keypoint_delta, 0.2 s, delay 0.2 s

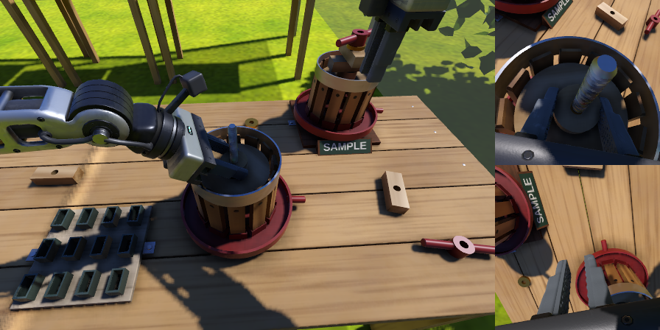R 194 179 351, 1 100 -1, 6 -1 -100, 18. L -22 309 275, 71 67 23, 32 0 -95, 44. Base. Head -3 49. Camera 467, 0 76 65, 100 0 0

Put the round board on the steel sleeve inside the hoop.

R500501500 L499503500498499509504499490 B500500500 E499500
